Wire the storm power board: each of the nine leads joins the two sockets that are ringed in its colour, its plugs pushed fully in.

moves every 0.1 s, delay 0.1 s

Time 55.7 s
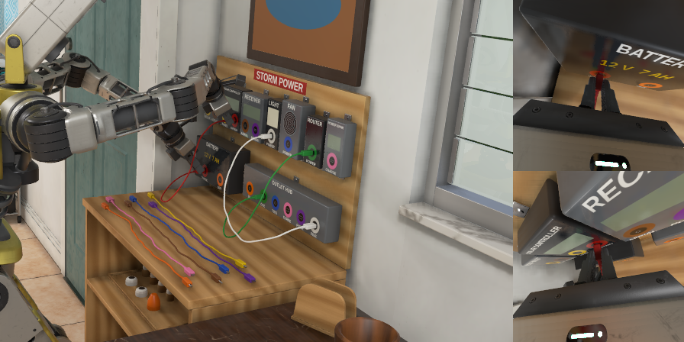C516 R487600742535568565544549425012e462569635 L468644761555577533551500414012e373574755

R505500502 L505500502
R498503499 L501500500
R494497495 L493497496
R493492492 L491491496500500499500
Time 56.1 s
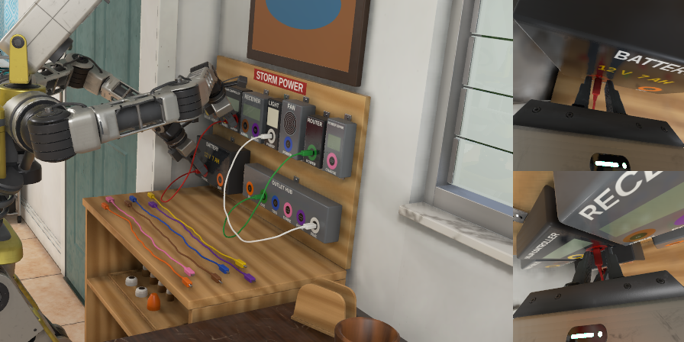C516 R489600742536566566544550425025e463569634 L469645762556576533551500414025e373574755

R490489488 L487488494
R484487483 L480485489e481489505
R472488478 L469487482e476490506
R462492475 L461491477e471495507
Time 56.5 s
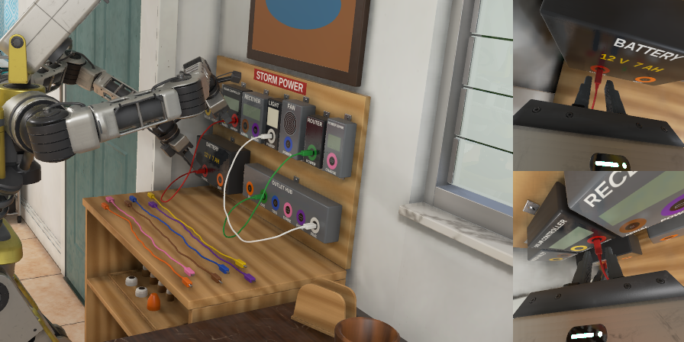C516 R484596737536566566545550426025e465565629 L463640759557575533551500414025e367571757

R458496474499501501500 L457495476e468498507
R461499473499502501500 L459497478500498500500
R476507470497507501500 L468501483500492501500
R493517466495512502500 L479504490500487501500
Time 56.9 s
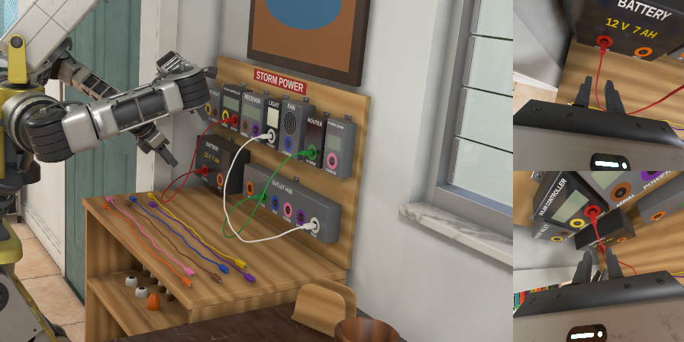C516 R468593726537566565543550425025e467559620 L446637749557575534552500414025e354570759

R506524464494516502500 L487507495500483501500
R510526464494518502500 L490509497500481500500
R511527463493518502500 L490509498500481500500
R511527463493518502500 L490508498500481500500
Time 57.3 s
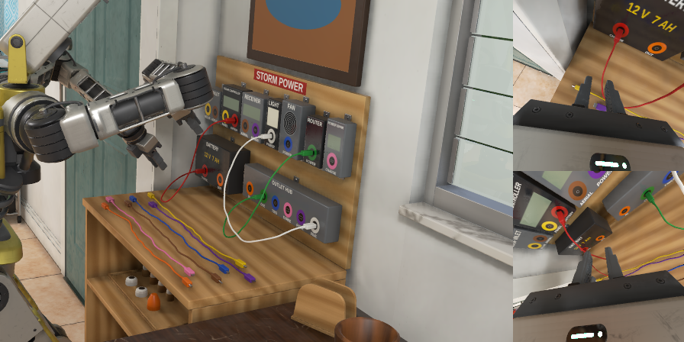C516 R468602711548571551525544414025e469558616 L439639746547575546570500429025e358571759

R511526463493518502500 L490508498499481501500
R511526463493518502500 L491508497499481501500
R510526462493518502500e503503494 L491509497500481500500
R510527462493518502500 L490509497500481500500
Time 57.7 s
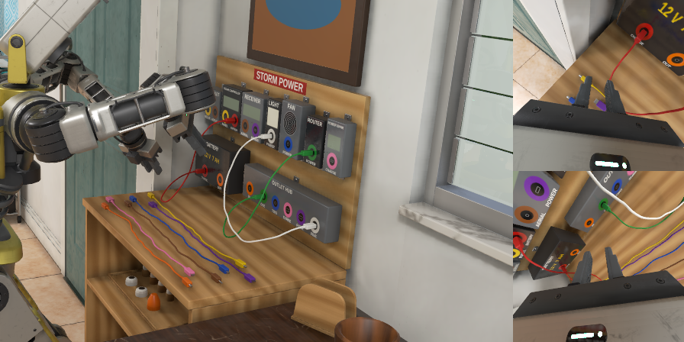C516 R473613695557577530500536407025e470560613 L435642744532576556587500451025e367573757

R509526462493518502500 L490508497500481500500
R509526463493518502500 L490508497500481500500e519504492
R509525463494517502500 L490508496500481501500e518505492
R509525462494518502500 L489508496500481501500
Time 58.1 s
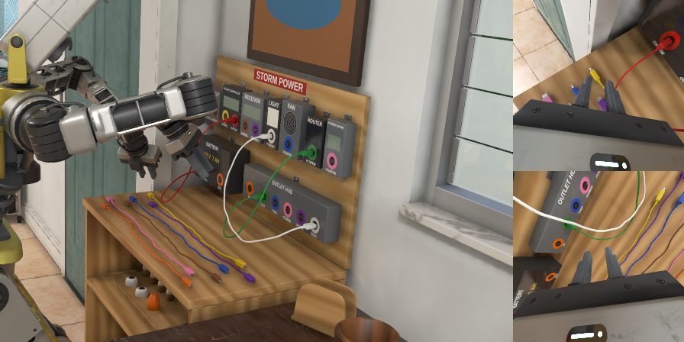C516 R478625679560580506474526407025e472563611 L431646743515576563597499477025e375576754

R508526462493518502500 L489508496500481500500
R508525463493518502500 L490508496500482500500
R508525463493518502500 L490508496500482500500
R508525463494518502500 L490508495500481500500
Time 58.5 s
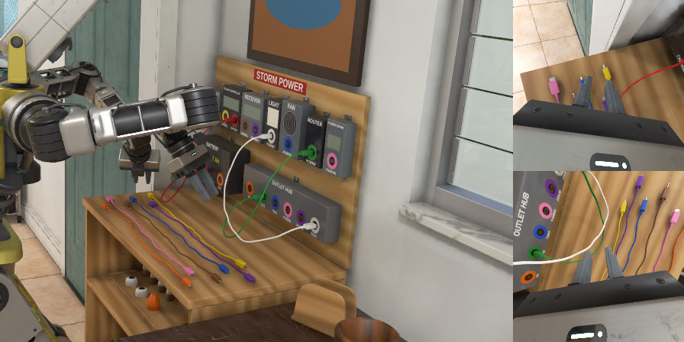C516 R482635663556581483450517415025e474568607 L426650741497576565600500505025e381579752

R507525463494518502500 L490508495500481500500e510506494
R507524463494517502500e502507494 L490508495500481500500e510499493
R507525463493517502500e503514490 L491508496500482500500e508500494
R508524465494517502500 L495508497499483500500
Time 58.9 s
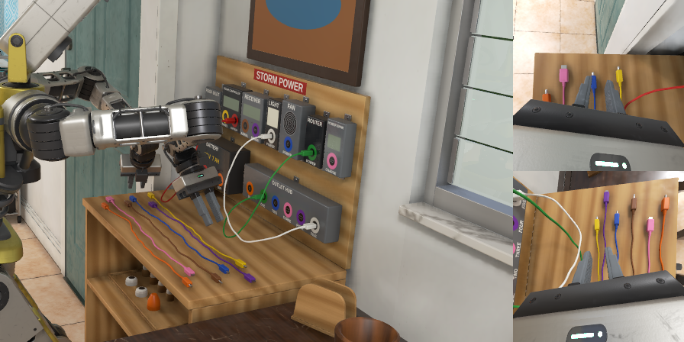C516 R485646647546580462429508430025e476573604 L422653739479576561594500533025e385581750

R512522472495516502500 L510507505499488500500
R518518482495513501500 L525506514500493500500
R524512497497507501500 L532505518
R527507509 L530504517
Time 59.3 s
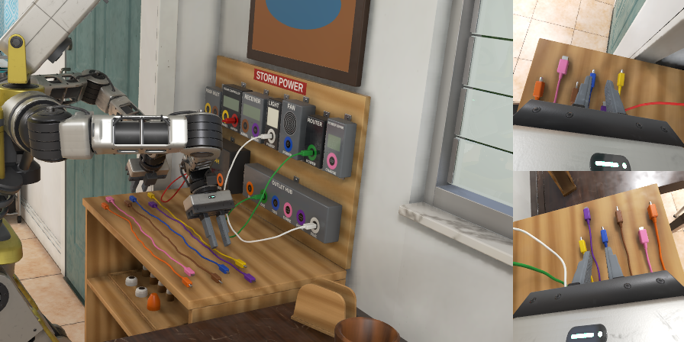C516 R491655635534577446415501448025e477580601 L425656741468577556587500550025e389584747

R519502511500500500500 L520502512
R510501506 L510501506
R504500503 L504500502
hold
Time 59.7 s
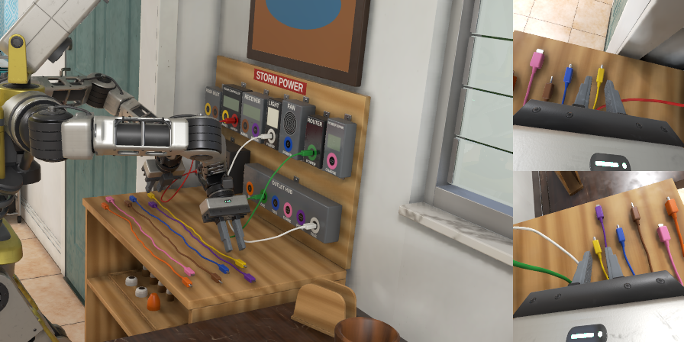C516 R499657638532577444413500450025e476582605 L434657746467577555586500550025e393585744

hold
hold
L500500500
R499500500500497500500 L500503501
R498502499500493500500 L499508503
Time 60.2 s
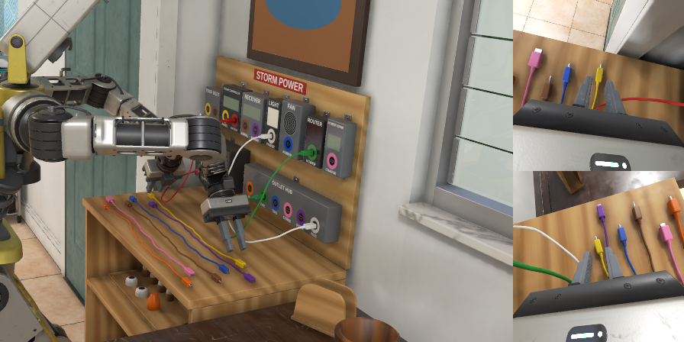C516 R499657638532577444414500450025e476582605 L435657747468577556586500550025e393585744

R498504498500492500500 L498513505
R500507497500494500500 L497514507500499500500
R502509496 L495511509
R504510493500499500500 L494507510
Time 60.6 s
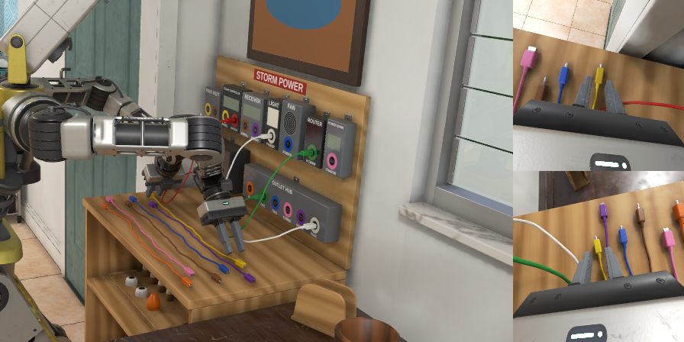C516 R499659638538577448419500442025e477582603 L434662748467577555586500551025e393588744

R506508491 L496504507
R506506491 L498502503
R505504493
hold
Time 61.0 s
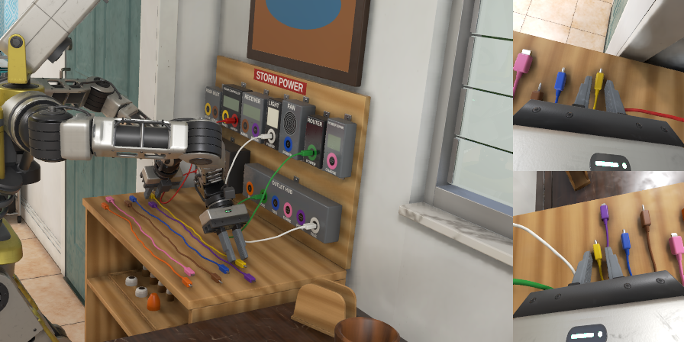C516 R501662634538577448419500441025e477584601 L433664751468577555586500551025e391588745

hold
R500500501500500500475 L499502502500500501475
hold
hold
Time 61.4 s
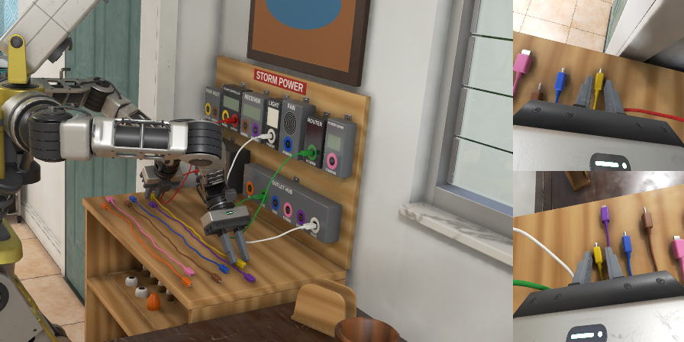C516 R502663633538577448419500441025e477584600 L433664751468577555586500551012e391588745

L498502501
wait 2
R500495500 L499497501
R499489501 L499492500
R497483500 L498484498
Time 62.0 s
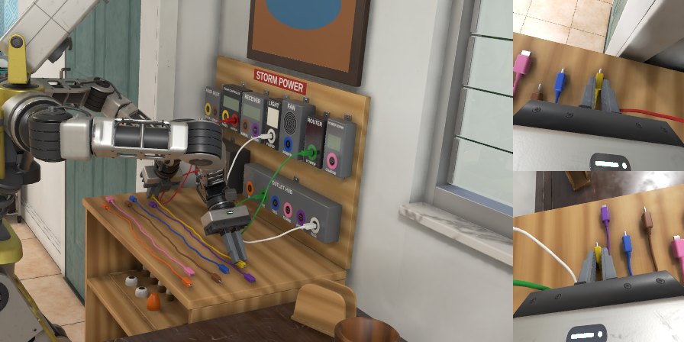C516 R502662634538577448419500441011e477583600 L432663751467577555586501551012e391588745

R493480499 L495480495
R482482497501498500500 L484481487
R472485497502496500500 L473483480
R469484509505492499500e500494492 L469482476500501500500e488485508
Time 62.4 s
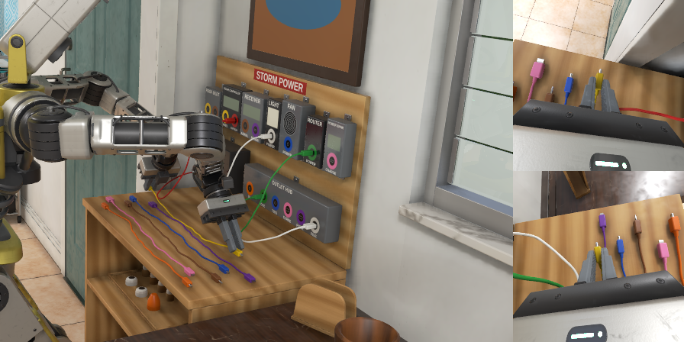C516 R498655633539577449420501440011e477579597 L429656749467577555586500551012e388584747

R470481525508488498500e499486503 L474480478500503501500e493477503
R471480534509485498500e498483511 L488479490501508502500e498477499
R472479537509484498500e497483514 L502479502501513503500
R473478538510484498500e497487513 L511479510500517504500
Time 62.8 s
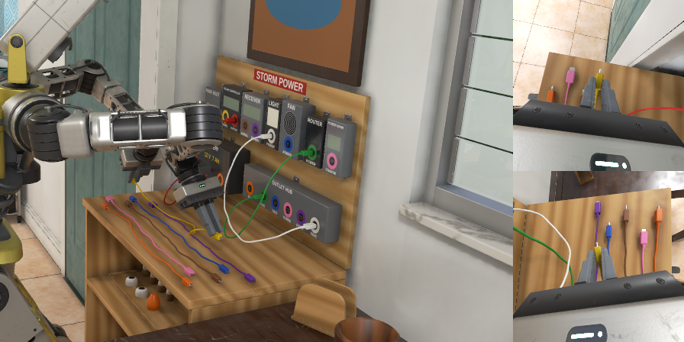C516 R485647641548580465431509428011e477573597 L420648741470576558589500545012e385576749

R474478539510484498500 L514479513501518504500
R478478541510484498500 L516479515501518503500
R482478544509483498500 L516479515501519503500
R485477546509483498500 L515479514501519503500
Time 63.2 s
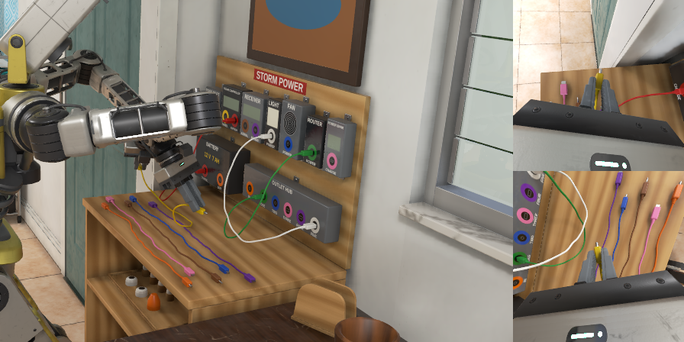C516 R474638658556582489450522416011e475568603 L425639746482574565598505521012e382569750

R486477548510484498500 L515480513501519503500
R487477548511484498500 L516480514501518503500
R488476548510484498500 L516480514501518503500
R487476547510483497500 L516479513501519503500
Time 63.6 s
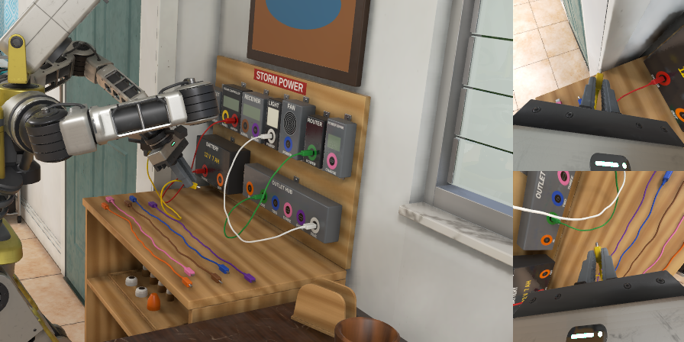C516 R467628678558580515472536411011e473564611 L431630752497573569599510494012e377564751

R487477547510483497500 L516479512501519503500
R489477548510484498500 L515479512501519503500
R493477549510484498500 L515480513501518503500
R497478549510483498500e496498509 L515480513501518503500
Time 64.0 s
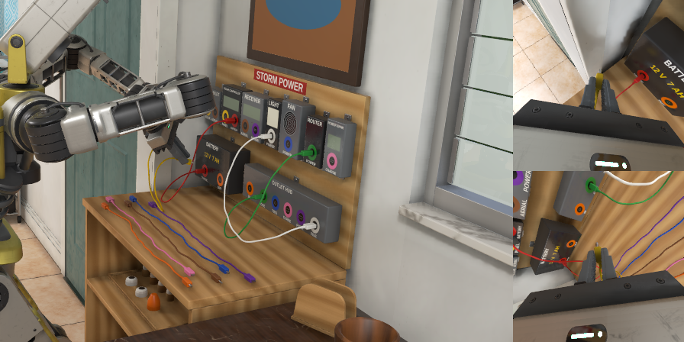C516 R461618698554575539495549413011e470562617 L438621757513572568593515467012e370560753

R500478549511483498500 L516479512501519503500
R501478549511484498500 L516479512500519503500
R502479549510484498500 L515480512500518503500
R502479549510484497500 L515480512501518503500
